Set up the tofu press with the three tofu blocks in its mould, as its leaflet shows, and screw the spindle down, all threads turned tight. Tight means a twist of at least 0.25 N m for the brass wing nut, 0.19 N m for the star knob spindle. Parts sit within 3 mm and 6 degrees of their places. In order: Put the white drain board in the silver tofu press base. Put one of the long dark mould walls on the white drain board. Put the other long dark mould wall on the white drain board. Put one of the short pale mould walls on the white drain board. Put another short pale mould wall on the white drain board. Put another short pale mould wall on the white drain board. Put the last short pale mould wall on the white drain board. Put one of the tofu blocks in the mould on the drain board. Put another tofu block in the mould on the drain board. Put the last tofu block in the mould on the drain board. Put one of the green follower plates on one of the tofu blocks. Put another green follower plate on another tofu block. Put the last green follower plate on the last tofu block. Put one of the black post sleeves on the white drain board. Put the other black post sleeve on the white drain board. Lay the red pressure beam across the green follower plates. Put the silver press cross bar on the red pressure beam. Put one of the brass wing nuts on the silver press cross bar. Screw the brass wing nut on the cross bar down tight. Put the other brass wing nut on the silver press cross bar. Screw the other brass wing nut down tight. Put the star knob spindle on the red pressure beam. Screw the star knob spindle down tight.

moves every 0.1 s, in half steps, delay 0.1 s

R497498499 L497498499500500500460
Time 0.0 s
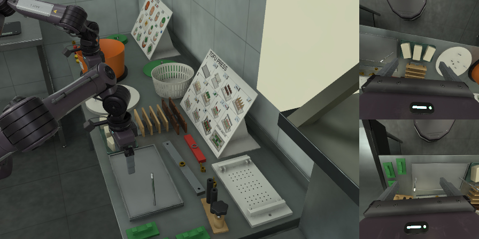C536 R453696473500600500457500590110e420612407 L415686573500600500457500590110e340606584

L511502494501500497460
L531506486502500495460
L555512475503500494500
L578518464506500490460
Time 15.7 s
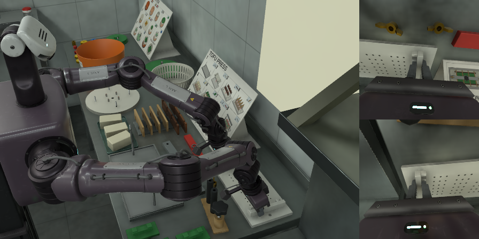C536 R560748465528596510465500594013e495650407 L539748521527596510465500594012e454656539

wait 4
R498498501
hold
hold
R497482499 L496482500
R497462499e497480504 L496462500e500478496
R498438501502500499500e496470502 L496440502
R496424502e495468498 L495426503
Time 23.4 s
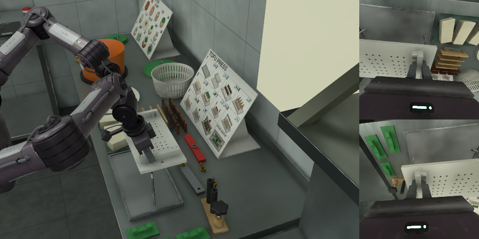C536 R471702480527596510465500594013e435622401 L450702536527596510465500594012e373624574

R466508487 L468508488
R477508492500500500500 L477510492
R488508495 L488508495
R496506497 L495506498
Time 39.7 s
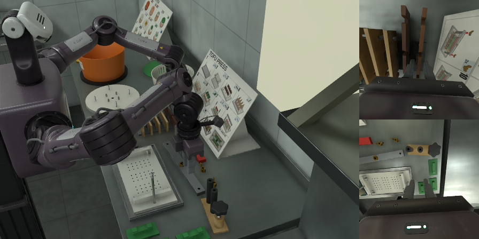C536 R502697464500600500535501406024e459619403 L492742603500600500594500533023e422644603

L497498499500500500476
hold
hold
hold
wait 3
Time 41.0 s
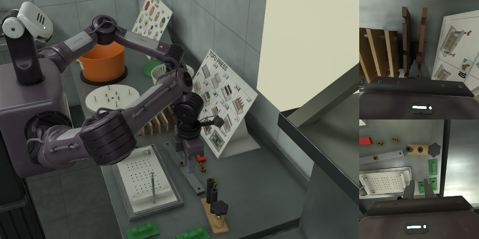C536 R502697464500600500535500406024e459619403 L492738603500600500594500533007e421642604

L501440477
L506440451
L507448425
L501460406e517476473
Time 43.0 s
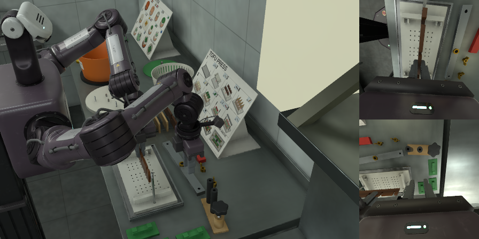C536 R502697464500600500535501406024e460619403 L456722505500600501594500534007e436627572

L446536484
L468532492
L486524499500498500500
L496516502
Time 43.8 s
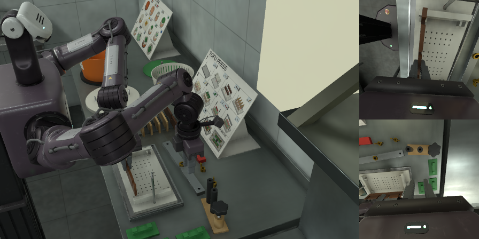C536 R502697464500600500535501406024e460619403 L448731503500600500594500535007e439633570

hold
hold
hold
L499498503
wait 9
L494500501
L494502501
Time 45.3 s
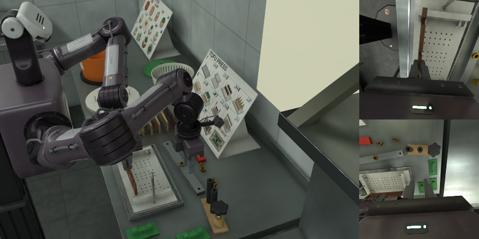C536 R502697464500600500535501406024e460619403 L449731503500600500594500535007e439633570

L496504502
L498506501
L498504496
L500500496
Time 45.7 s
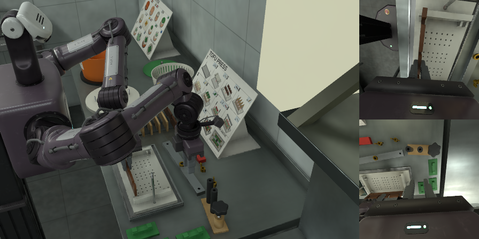C536 R502697464500600500535501406024e460619403 L448732503500600500594500535007e439634570

L500500496
L499502498
L496504502
L495506503
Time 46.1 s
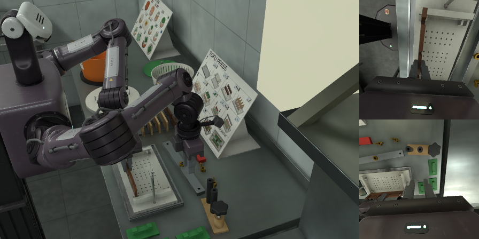C536 R502697464500600500535500406024e460619403 L449733503500600501594500535007e440634569

L492504502
L491502500
L496502502
L505502504
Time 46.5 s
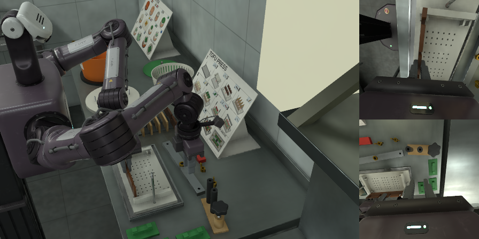C536 R502697464500600500535501406024e460619403 L448734503500600500594500535007e440635570

L507502505
L506502506
L501502502
L498502501499500498500
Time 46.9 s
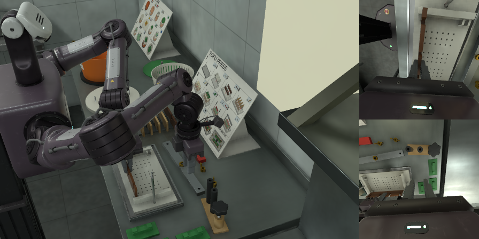C536 R502697464500600500535501406024e460619403 L449734503499600500594501535007e440635570

L496502500
L494502501
L494504501
L496506500
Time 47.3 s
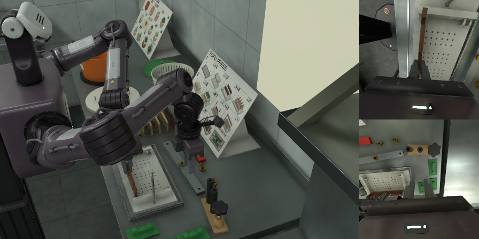C536 R502697464500600500535501406024e460619403 L448735503500600500594500535007e440636570

L497506499
L498506501
L496508502
L496506502
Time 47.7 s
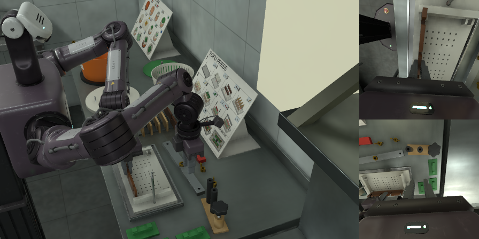C536 R502697464500600500535501406024e460619403 L448737503500600500594500535007e440637570

L498502501
hold
hold
L496500502500500500513
hold
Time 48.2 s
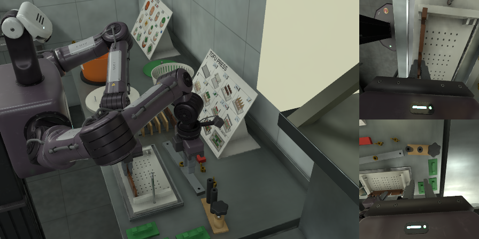C536 R502697464500600500535501406024e460619403 L448738503500600500594500535007e441637570

hold
hold
L497498499
hold
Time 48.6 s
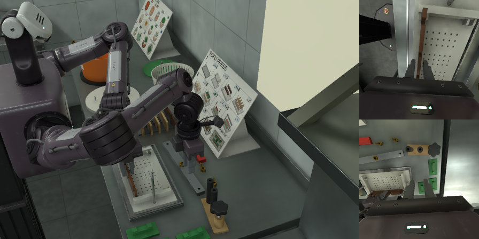C536 R502697464500600500535501406024e460619403 L448738503500600500594500535020e441637570

hold
L498482501e495484498
L499466503
L498452505
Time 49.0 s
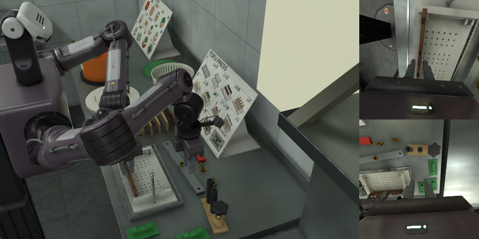C536 R502697464500600500535501406024e460619403 L449734503500600500594500535020e439634570

L500442513500500500504
L509440534
L516444555
L522450574e452456554
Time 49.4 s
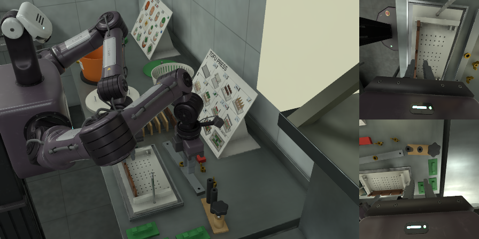C536 R502697464500600501535501406024e460619403 L451722510500600500594500535024e434628578

L527452588e440448553
L529454591e443464554
L530460593e449482553
L532472596e455492547
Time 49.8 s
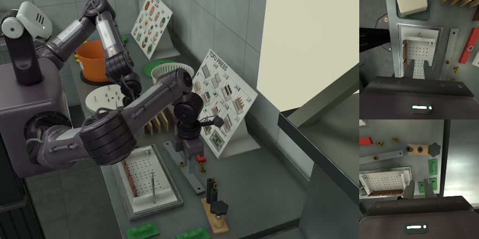C536 R502697464500600500535501406024e460619403 L458712530500600499594500535024e421619591

R498500501 L534484600502502499500e458498541
L535492602
L533498603
L533500603
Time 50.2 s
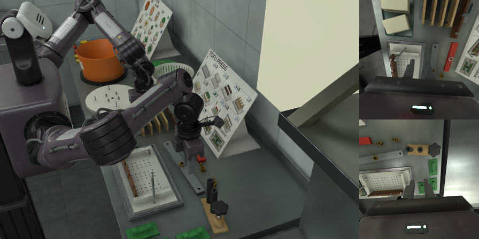C536 R502697464500600500535501406024e460619403 L466710552500600500594500534024e412620600

L534502600
L532512596e490508515
L531526595e499512510
L531538590e506524511
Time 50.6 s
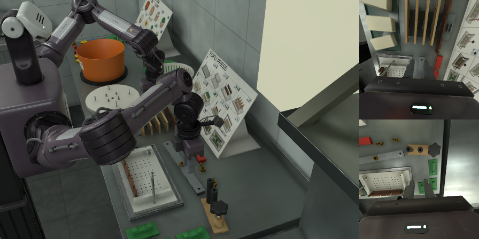C536 R502697464500600500535501406024e460619403 L474713574500600500594500534024e409622604

L529550587e514538513
L528556585
L526558581
L521552568
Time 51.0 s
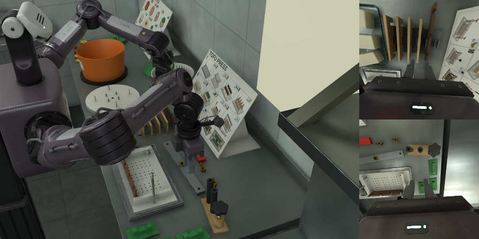C536 R502697464500600500535500406024e460619403 L481725593500600500594500534024e411630607

L516546550
L508534527e517532502
L503522510e511528503
L499510503
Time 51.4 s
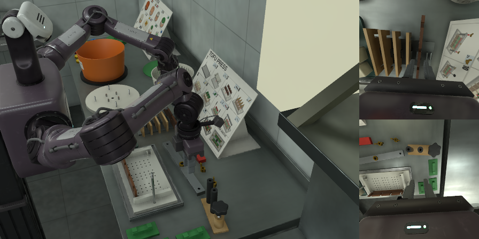C536 R502697464500600500535500406024e460619403 L484733600500600500594500534024e414636608

L497502499
hold
hold
L497498499500502500500
hold
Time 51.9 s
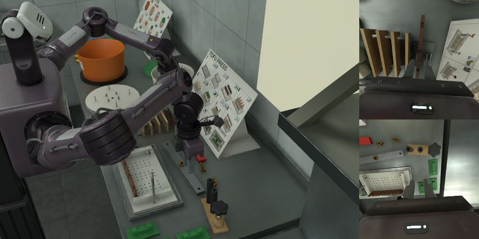C536 R502697464500600500535501406024e459619403 L484734600500600500594500533024e414637608

L497502499
L498506496
L498514496
L498520496
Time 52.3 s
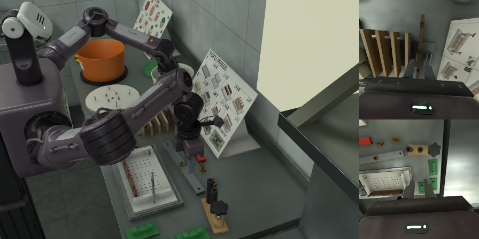C536 R502697464500600500535500406024e460619403 L484735600500600500594500533024e414638608

L496524497e510524501
L497524499e507532505
L497522499
L497516499
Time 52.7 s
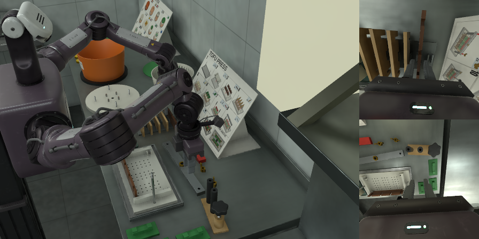C536 R502697464500600500535500406024e460619403 L484740600500600500594500533024e415643609

L497506499
L497502499
hold
L498498501500500500476
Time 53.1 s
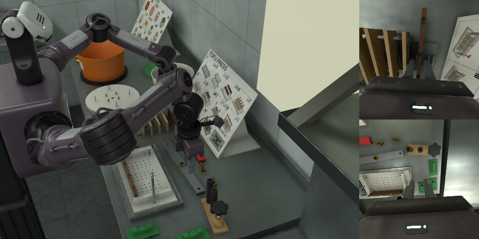C536 R502697464500600500535500406024e460619403 L484742600500600500594500533024e415643609

hold
hold
hold
hold
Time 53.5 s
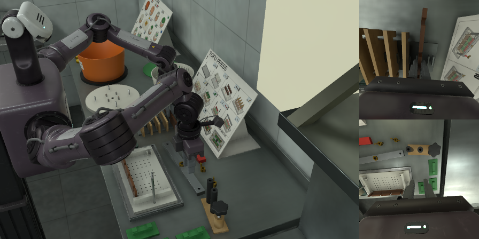C536 R502697464500600500535501406024e460619403 L484742600500600500594500533007e415643609

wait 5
L496498497
hold
hold
hold
L497482499
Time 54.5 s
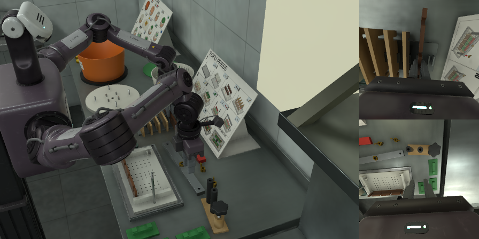C536 R502697464500600500535500406024e460619403 L484742599500600500594500533007e415643609

L497464499
L496446493
L495436482
L493434463
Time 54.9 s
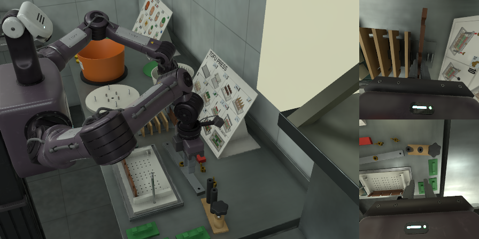C536 R502697464500600500535500406024e460619403 L483733598500600500594500533007e413638609

L493438440
L489454417e514472479
L488470402e520464469
L487486393e526474468
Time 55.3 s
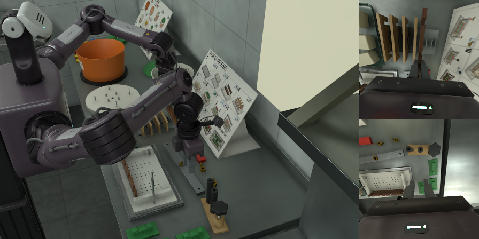C536 R502697464500600500535500406024e460619403 L482722584500600500594500533007e414631605

L486496390500498500500e533490468
L486500390e536498467
L486500391e540498460
L486500391e539484449
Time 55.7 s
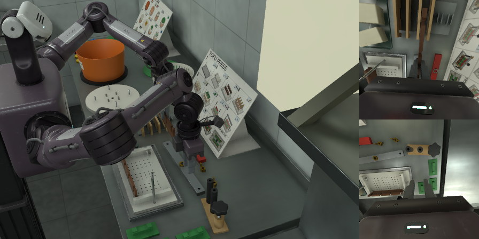C536 R502697464500600500535500406024e460619403 L479721559500600501594500534007e421629598

L486500390e539484442
L486504390e542498443
L486510391e544510442
L487514396498498501500e544514438
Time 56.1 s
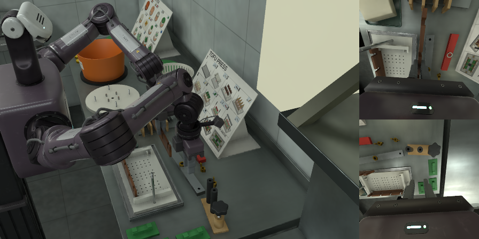C536 R502697464500600500535501406024e460619403 L476722534500600501594500534007e430628584

L487518400e541516437
L489520422e532518446
L491520446499500498500e522516461
L494518472
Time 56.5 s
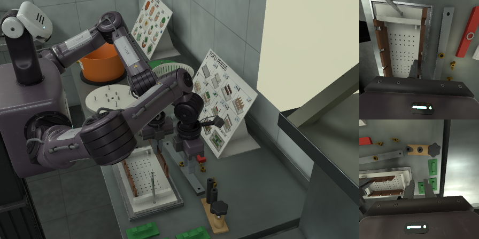C536 R502697464500600500535501406024e460619403 L474727514499600501594500535007e437631573

L496516493
L498516501
L498512501
hold
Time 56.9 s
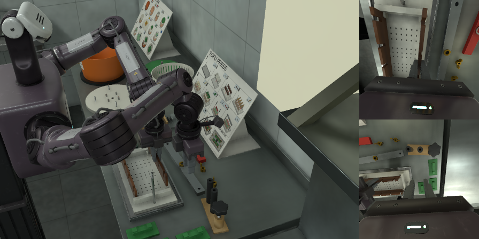C536 R502697464500600500535500406024e460619403 L474730512500600500594500535007e439633572

L496500502
hold
hold
hold
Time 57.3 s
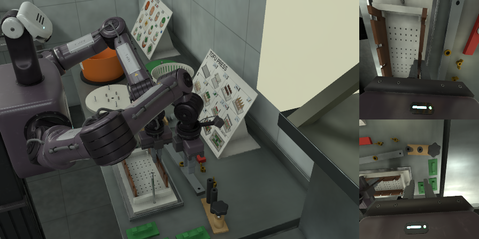C536 R502697464500600500535501406024e460619403 L474731512500600500594500535007e439633572

hold
hold
L496498502
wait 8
L498500501
hold
L497502499
L496504500
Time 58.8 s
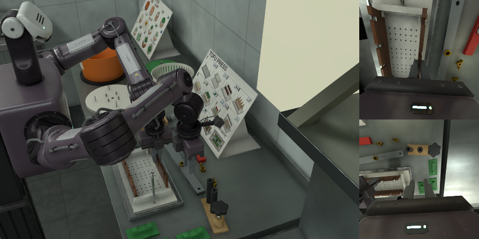C536 R502697464500600500535501406024e460619403 L474731512500600500594500535007e439634572

L496504502
L496506502
hold
L496502505
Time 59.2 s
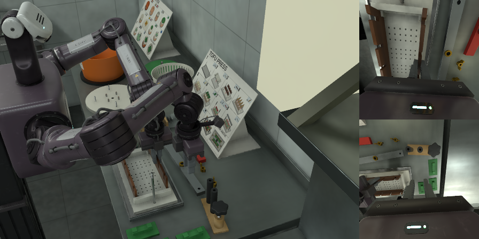C536 R502697464500600500535501406024e460619403 L474732512500600499594500535007e439634572

L495502507
L495502507
L497502504
L498506501
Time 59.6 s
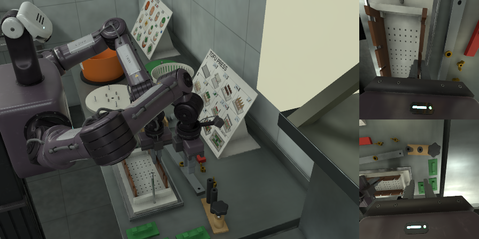C536 R502697464500600501535501406024e460619403 L474733513500600500594500535007e439635572

L497506499
L494502497
L492500498
L497500499
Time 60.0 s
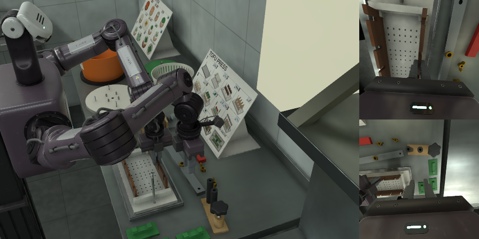C536 R502697464500600500535501406024e460619403 L474734512500600500594500535007e439635572

L501500502
L505500504
L505500504
L502500504
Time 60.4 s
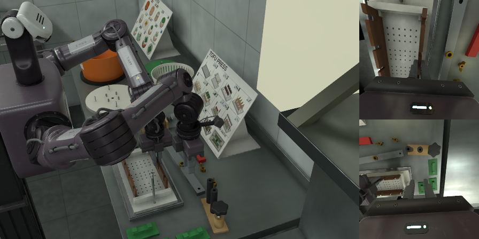C536 R502697464500600500535501406024e460619403 L474735512499600500594501535007e440636572

L499500503
L498502501
L496502500
L496504500
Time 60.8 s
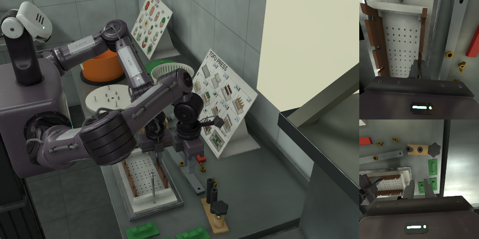C536 R502697464500600500535501406024e460619403 L474735512500600500594500535007e440636572

L496506500
L498508501
L498508501
L496506502
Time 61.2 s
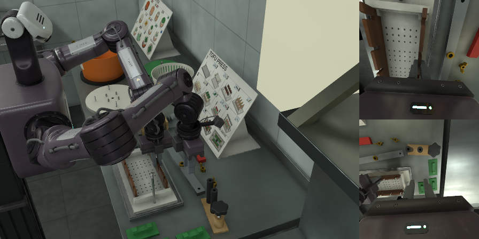C536 R502697464500600500535501406024e460619403 L474737512500600500594500535007e440637571

L496504502
L498502501
hold
hold
L498502501500500500513
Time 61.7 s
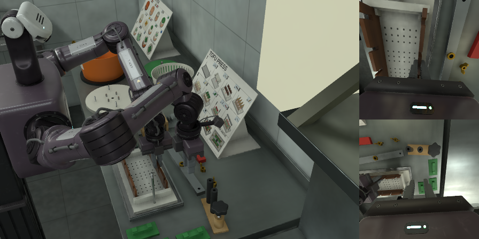C536 R502697464500600500535501406024e460619403 L474738512500600500594500535007e440638571

hold
hold
hold
hold
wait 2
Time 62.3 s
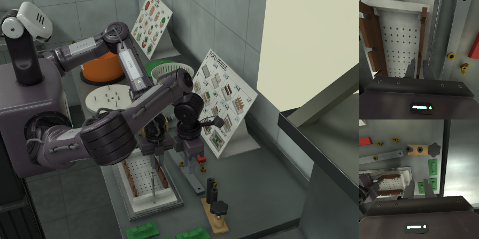C536 R502697464500600500535501406024e460619403 L474738512500600500594500535020e440638571

hold
R524498494 L496480502
R555498488 L496464502
R580498484 L498452508
